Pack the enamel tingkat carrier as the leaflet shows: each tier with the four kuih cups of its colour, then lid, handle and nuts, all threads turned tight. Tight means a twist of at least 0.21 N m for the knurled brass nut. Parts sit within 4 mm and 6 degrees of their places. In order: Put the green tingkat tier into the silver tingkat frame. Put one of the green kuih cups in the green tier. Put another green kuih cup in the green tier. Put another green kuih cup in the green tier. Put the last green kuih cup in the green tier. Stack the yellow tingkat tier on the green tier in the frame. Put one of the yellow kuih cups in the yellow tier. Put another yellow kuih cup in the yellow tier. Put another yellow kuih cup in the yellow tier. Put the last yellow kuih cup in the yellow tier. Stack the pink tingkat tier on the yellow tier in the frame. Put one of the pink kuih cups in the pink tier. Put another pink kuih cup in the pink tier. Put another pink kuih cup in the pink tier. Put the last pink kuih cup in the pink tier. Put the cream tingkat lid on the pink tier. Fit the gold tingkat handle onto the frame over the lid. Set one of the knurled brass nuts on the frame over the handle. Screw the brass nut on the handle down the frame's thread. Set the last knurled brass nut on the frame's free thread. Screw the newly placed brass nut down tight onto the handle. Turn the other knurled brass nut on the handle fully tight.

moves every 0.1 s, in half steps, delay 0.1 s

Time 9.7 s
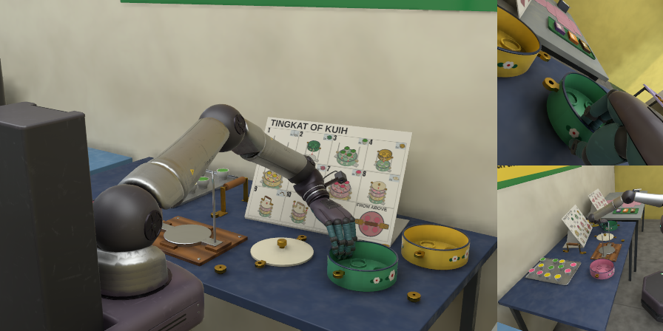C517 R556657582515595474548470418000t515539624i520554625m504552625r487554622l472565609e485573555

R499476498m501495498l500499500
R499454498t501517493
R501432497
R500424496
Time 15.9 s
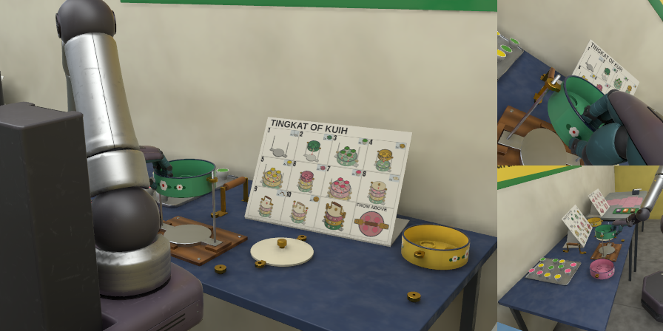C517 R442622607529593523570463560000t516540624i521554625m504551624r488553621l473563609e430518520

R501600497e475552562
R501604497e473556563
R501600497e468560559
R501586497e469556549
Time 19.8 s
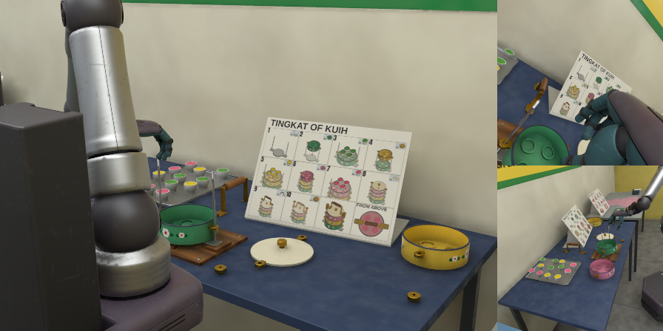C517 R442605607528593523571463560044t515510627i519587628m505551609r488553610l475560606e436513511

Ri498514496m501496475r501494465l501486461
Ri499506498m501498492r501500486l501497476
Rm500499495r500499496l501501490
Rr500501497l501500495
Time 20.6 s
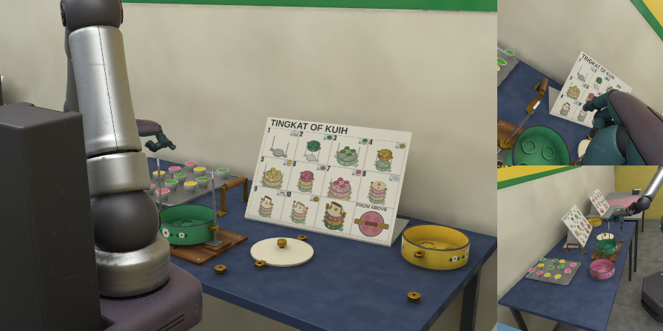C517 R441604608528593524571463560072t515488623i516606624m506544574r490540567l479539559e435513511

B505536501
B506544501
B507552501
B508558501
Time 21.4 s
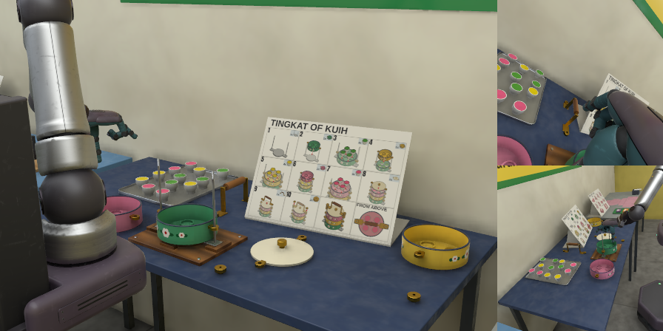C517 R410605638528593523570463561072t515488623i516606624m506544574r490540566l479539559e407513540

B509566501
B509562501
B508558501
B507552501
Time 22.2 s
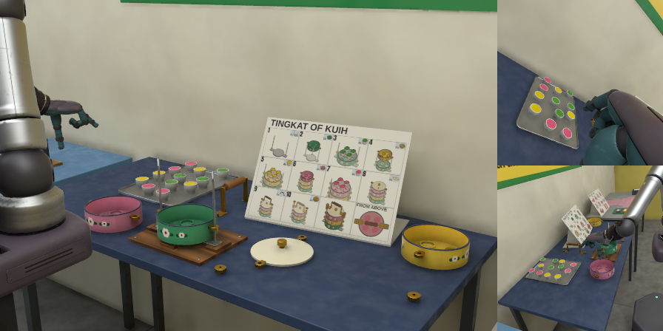C517 R377605670528593523570463561072t515488623i516606624m506544574r490540566l479539559e373512573

hold
hold
hold
hold
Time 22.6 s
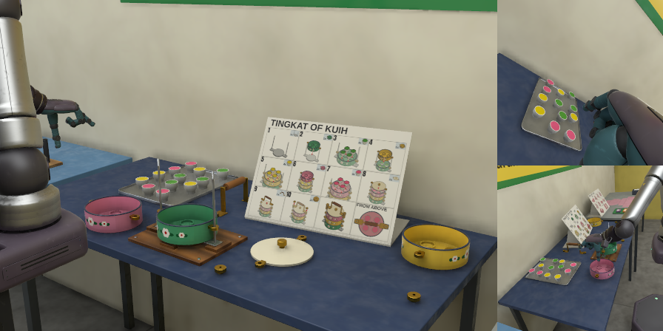C517 R376605672528593524570463561072t515488623i516606624m506544574r490540566l479539559e370512576

hold
hold
hold
hold
R508490502499502503500t500516501i499489501
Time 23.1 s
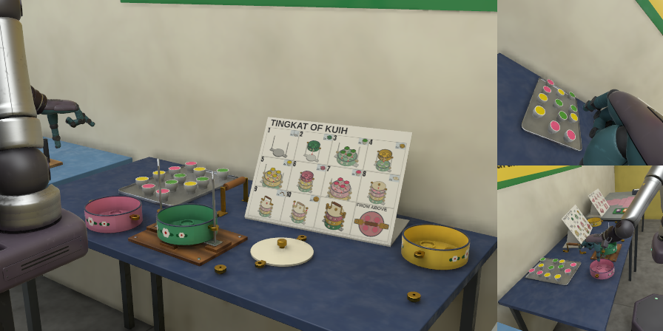C517 R375605672528593524570463561072t515488623i516606624m506544574r490540566l479539559e370513576

R520486509499504505500
R544498523497508511500t500513500i500486500
R569520538496512516500t500512500i500487500
R597544554494516522500t500508500i500487500
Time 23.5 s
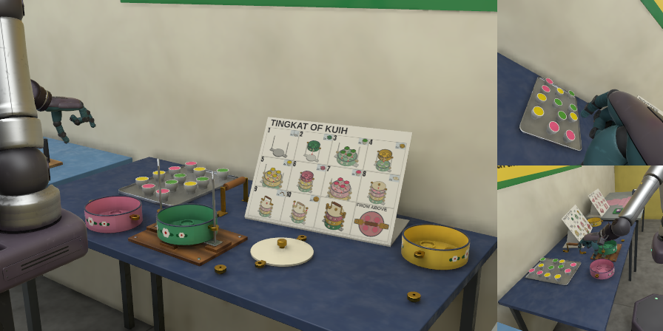C517 R379604674525594522573466560047t515505624i515590625m506544574r490540566l479539559e371512576

R616558566493520527500t500507500i500494500
R626564571494522529500t500502500
R632564573495522531500t500508500i500493500m500500499r500500499l500501499
R633564574498522532500t500501500i500497500m501500500r500501500l500501500
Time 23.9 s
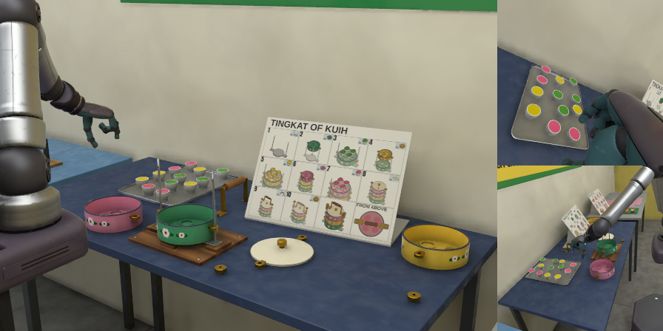C517 R397614685513598516583480552034t515513624i515581625m506544574r490540566l479539559e376517586

R635564573499522533500t501509499i501489499m500500498r500500498l500500499
R635566573499522533500t500498500i500502500m500500501r500500501l500500501
R632568573501522532500r500500501
R626574567502522531500e608588571
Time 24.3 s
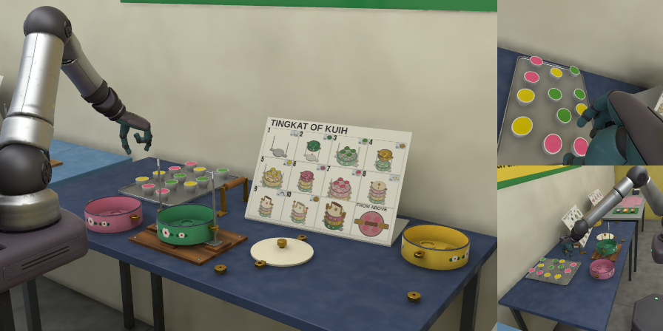C517 R418625698497599513591497541027t515517624i515576625m506544574r490540566l479539559e387526600

R616580561503520528500
R590588546503516524500
R563592532503510517500
R534582517
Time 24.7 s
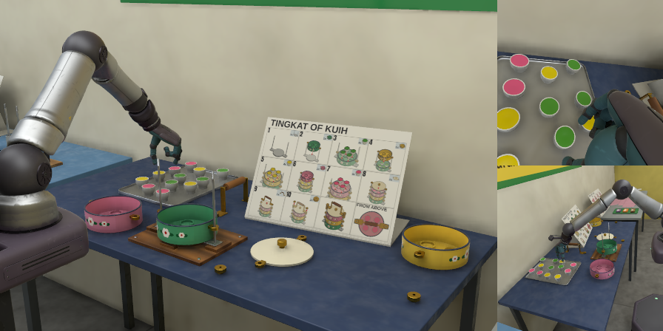C517 R435638708483597515594512531032t515515624i515579625m506544575r490540566l479539559e404540611

R517562509502504503500
R505536501
R502516499
hold
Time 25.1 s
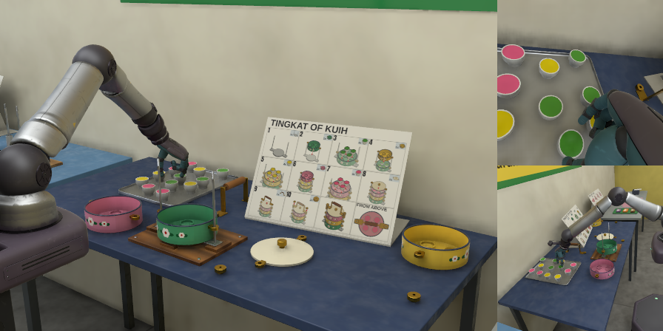C517 R438648710481597516595514529032t515515624i515579625m506544575r490540566l479539559e407549615

hold
hold
R500512496
R498526497500498500500
R498538497
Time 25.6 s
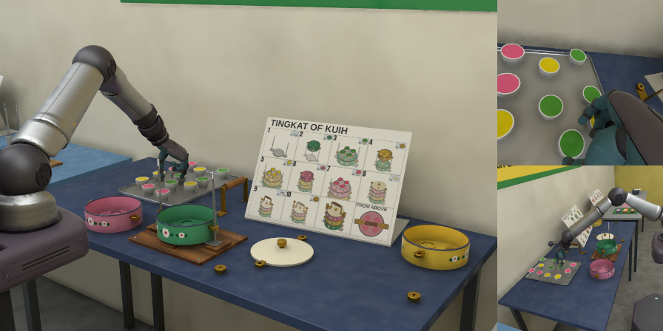C517 R438649709481597516595514529032t515515624i515579625m506544575r490540566l479539559e407549616

R498538497
R501526497
R500514496
R501504497
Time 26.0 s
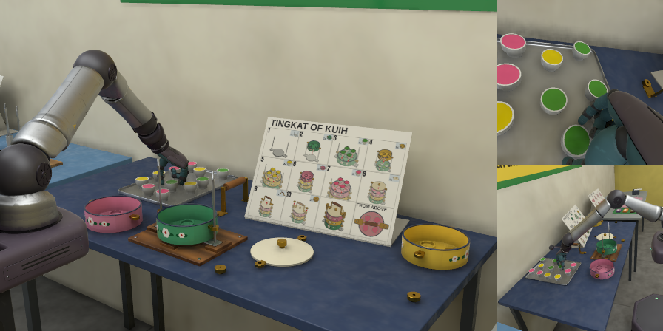C517 R438655709481597516594514530032t515515624i515579625m506544575r490540566l479539559e407552618

hold
hold
Rt500506500i500495500
hold
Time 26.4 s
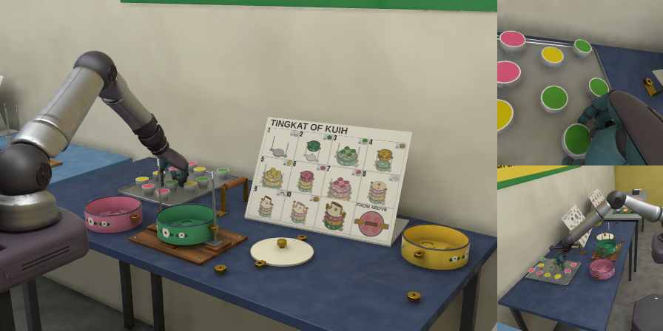C517 R438656709481597516594514530031t515515624i515579625m506544575r490540566l479539559e407553618

Rt500505500i500496500
Rt500504500i500496500
Rt500501500i500499500
Rt500505499i500495499m500500499r500500499l500500499
Rt501509498i501491498m500500497r500500497l500500497
Rt500511498i501489498l501500497
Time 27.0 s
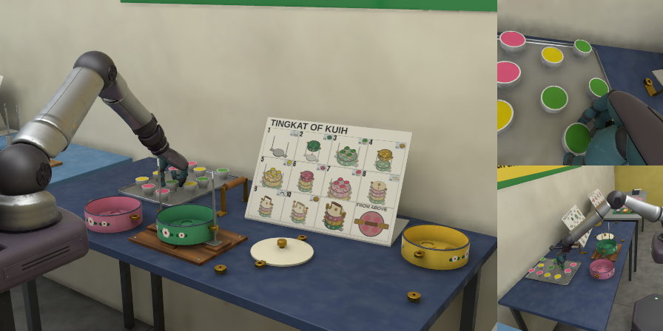C517 R438656709481597516594514530024t515520624i515574625m506544574r490540566l479539559e407553618

R501488497t500511498m500500497r500500497
R501472497i501489498m500500497r500500497l501501498
R500444493t501511498m500500497r500500497l501500498
R502412485500502500500m500500497r500500497l500500498
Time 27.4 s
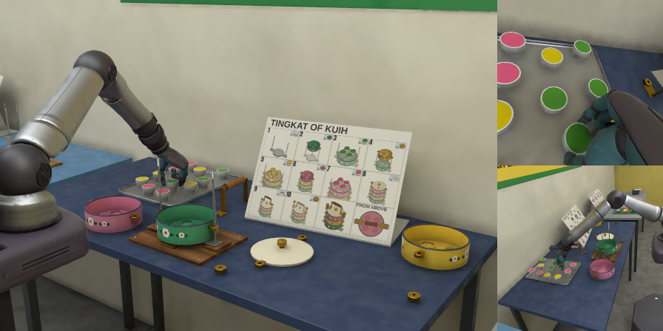C517 R438655709481597516594514530022t515521624i515573625m506544570r490540562l479540556e407552617

R510390462500504500500
R517380427500506500500m500500497r500500497l500500498e505402427
R526388391500510500500
R533400364500512500500m500500497r500501498l500501498
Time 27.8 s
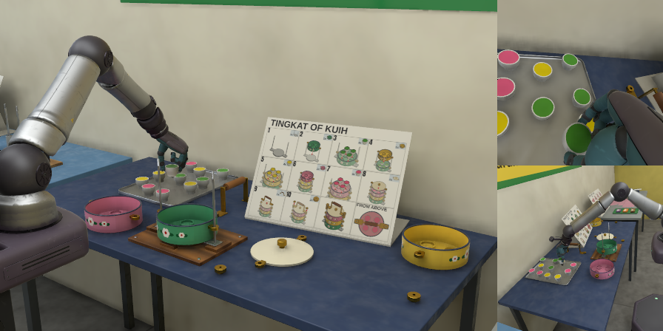C517 R439639705481597516595514528022t515521624i515573625m506544567r490540559l479540553e407541610

R536412350500514500500
R538420345498514501500
R538422342498514501500m500501499r499501499l500501499
R538424342498514501500
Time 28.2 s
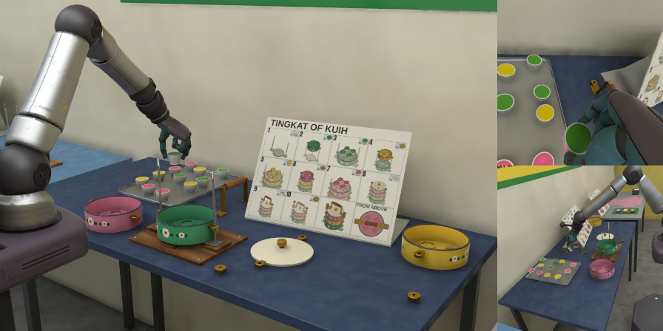C517 R444624682483597518597513521022t515521624i515573625m506544564r491541557l479541552e405523593

R537424340500514500500
R538424342500514500500r500502499
R538428342498514501500
R538440342498514501500
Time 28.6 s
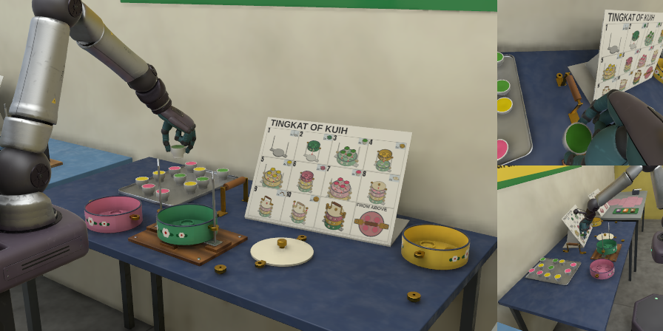C517 R451612657484597520598513514023t515521624i515573625m506545563r490542556l478542551e401511572

R536474353498514501500
R529522373498512501500
R522568405
R513598441500504500500
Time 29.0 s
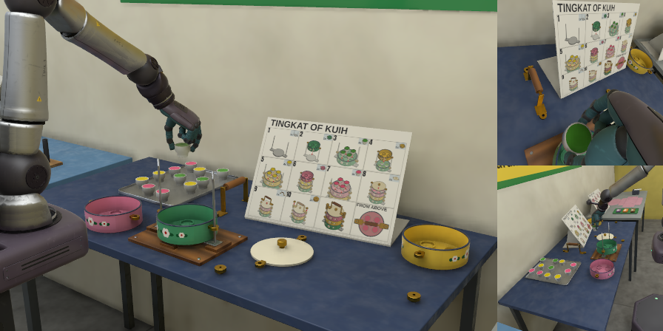C517 R456606633485597520599514506023t515521624i515573625m506545563r490543556l478542551e394506556

R508612470500502500500
R502618487
R500618496e538530587
R498616497
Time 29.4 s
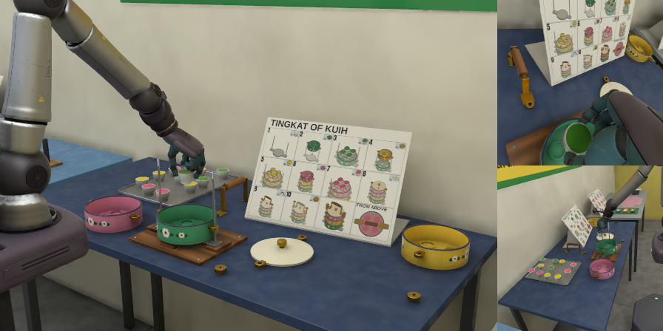C517 R458623626486597520599514504023t515521624i515573625m506545563r490543556l478542551e398508563

R498602497
R498582497
R498554497
R499528498
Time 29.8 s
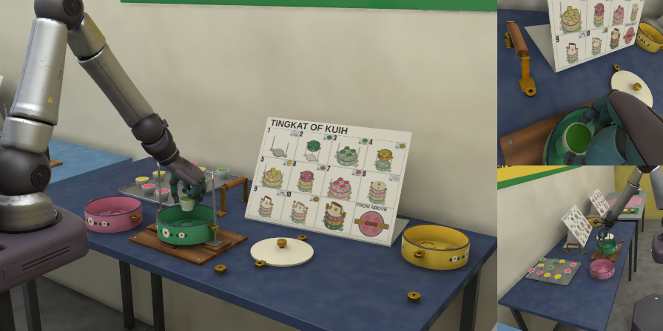C517 R458641626485597520599514504023t515521624i515573625m506545563r490543556l478542551e401514579

hold
hold
R501500497
hold
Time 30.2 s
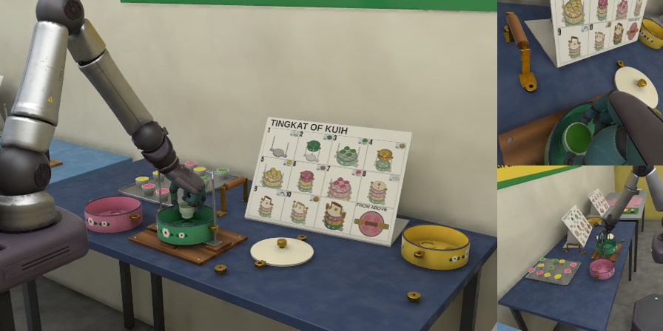C517 R458644626485597520599514504023t515521624i515573625m506545563r490543556l478542551e400517584

hold
R498510497
R495522496
R495532496500502500500
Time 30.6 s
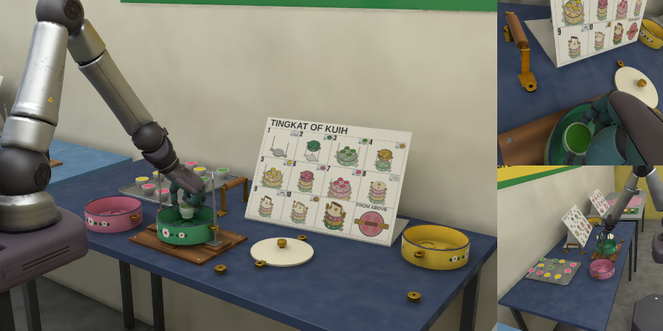C517 R458645626486597520599514504023t515521624i515573625m506545563r490543556l478542551e399517585

R497530499
R499520498
hold
hold
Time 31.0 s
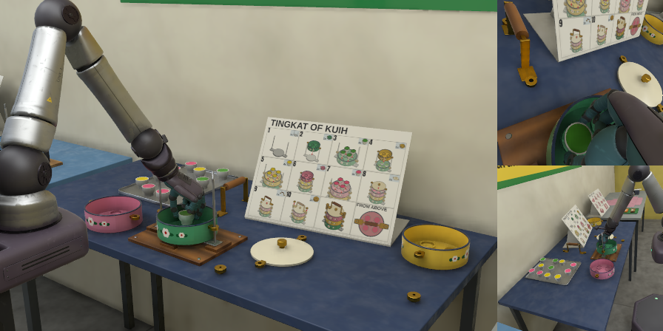C517 R458650626486597520599514504023t515521624i515573625m506545563r490543556l478542551e396521593

R501500497
Rt500511498
hold
Rt500505499i501494499
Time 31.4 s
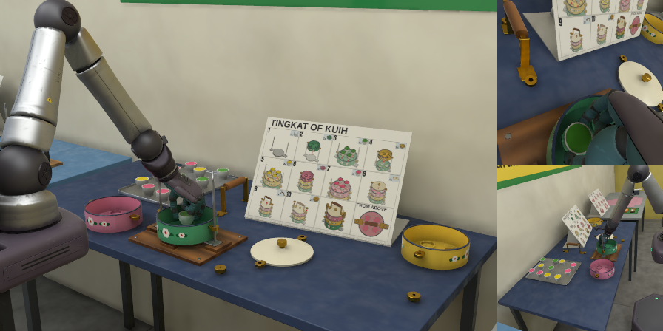C517 R458650626486597520599514503023t515521624i515573625m506545563r490543556l478542551e395522594

R499500498500498500500t501500500i500500501
R499492498t500498500i500502500
R499478498t500496500i500504500
R501450497
R502416496t500497500m500500502r500499501l500499501
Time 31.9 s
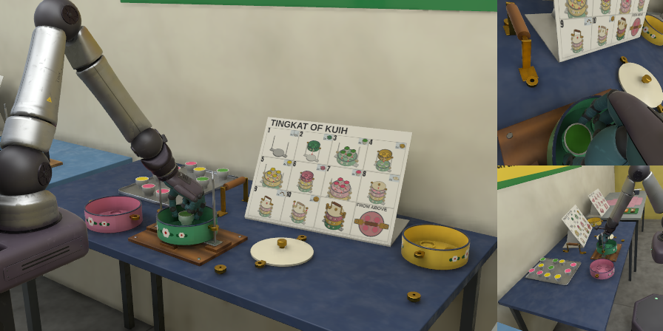C517 R457648626486597520599514504028t515518624i515577625m506545563r490543556l478542551e396521592

R502382496t500498500i500501500m500499505r500500503
R501354497t500498500i500501500m500500506r500499504l501498505
R500340504500496500500i500501500m500500506r500497505l501499504
R499334517497490499500m500500505r500498506
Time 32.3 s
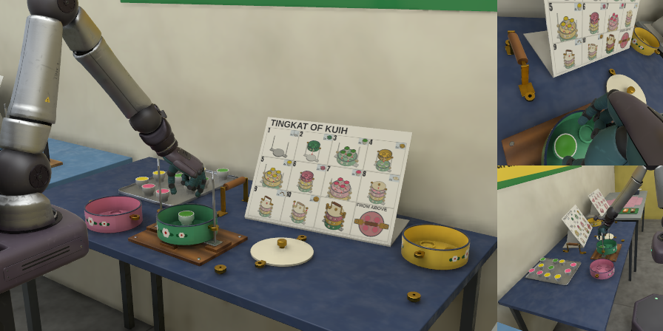C517 R458630626486597520599513504031t515515624i515578625m506544569r490542560l479540554e401511570

R500356547493472500500m500499504l500500502
R500394586487450498500i500501500r500500502
R502446620483430494500r500500502l500500502
R505496641480418491500m500500501
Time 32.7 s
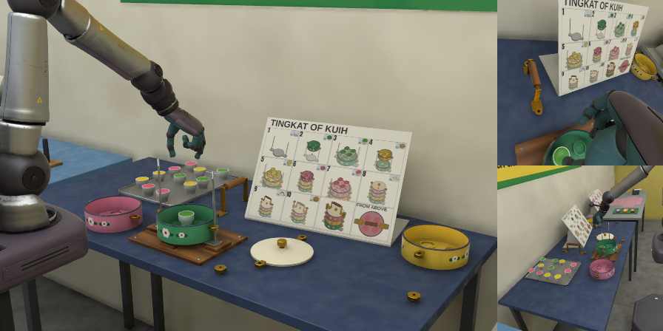C517 R458608634484598514597513520031t515515624i515579625m506543574r490540564l478539557e396507557

R505530649481414488500l500500502e595544585
R506550650482412485500
R503558650485412483500
R503560650489412481500l501500501
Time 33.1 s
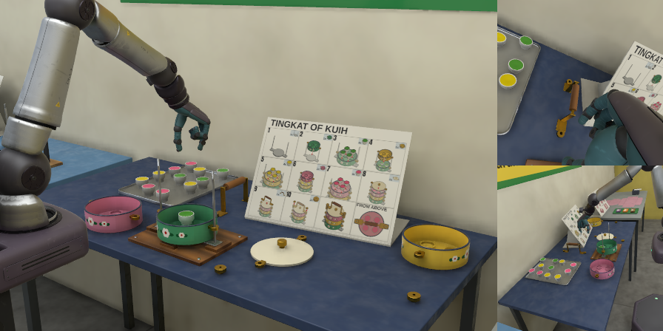C517 R459612658489599495578512561032t515515624i515579625m506543574r490540566l478539559e410513569

R500562649490412480500
R501562646494412478500
R501562646496412477500
R500562644499412475500
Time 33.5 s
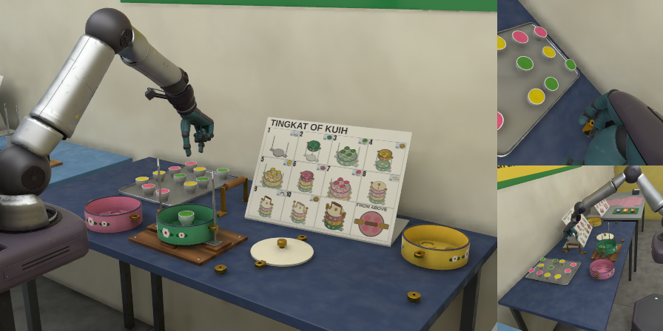C517 R460621682504599487541511591032t515515624i515579625m506543574r490540566l479539560e425526584

R501564642502412476500
R502570639504414476500
R502582620507424480500
R503596591507442484500
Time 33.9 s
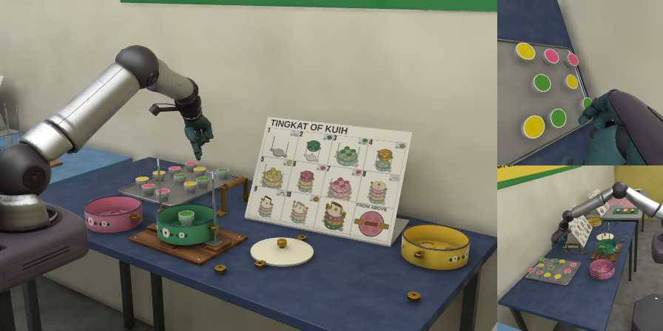C517 R461631706522597493494509599032t515515624i515579625m506543574r490540566l479539560e436548598

R502596557506462490500
R500582531503478493500
R500556512502490496500
R499532503
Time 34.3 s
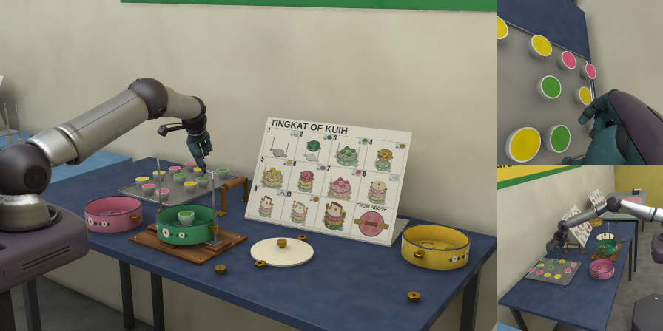C517 R461646716528596500473508596032t515515624i515579625m506543574r490540566l479539560e439568607

hold
hold
hold
hold
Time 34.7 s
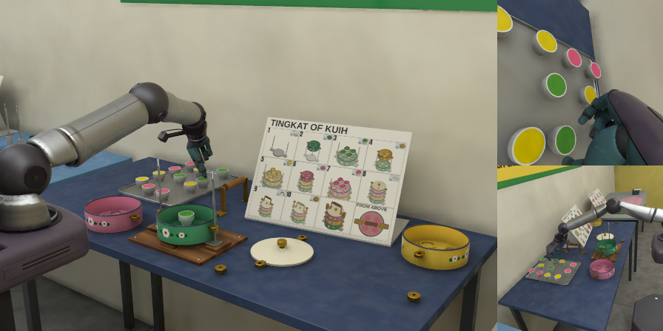C517 R461649717528596501473507596032t515515624i515579625m506543574r490540566l479539560e439570607

R501510497
R500524496
R500536496
R498538497
R499528498
